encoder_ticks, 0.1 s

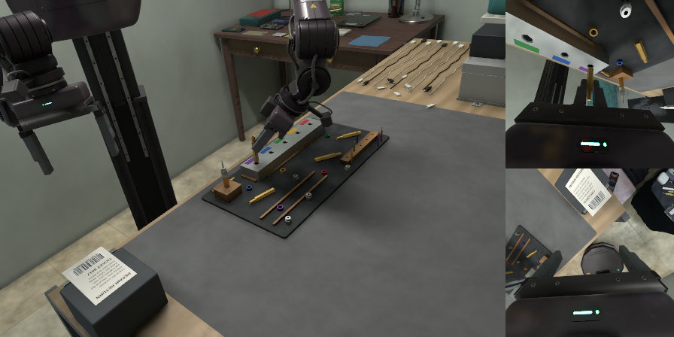R joints 10 -4 -24 113 2 -114 32, 460 -53 221, 16 7 -99, -16 -98 -10, 110. L joints 70 66 -105 86 -64 34 -12, 351 301 86, -31 -56 -77, 87 -49 0, 10. Torso joints 834. Base. Camera 1133 91 539, -82 20 -54, 31 94 -13
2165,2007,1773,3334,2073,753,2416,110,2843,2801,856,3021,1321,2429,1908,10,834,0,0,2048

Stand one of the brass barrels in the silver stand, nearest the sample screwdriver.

2165,2006,1773,3334,2073,754,2416,110,2836,2796,855,3018,1328,2424,1910,0,834,0,0,2048
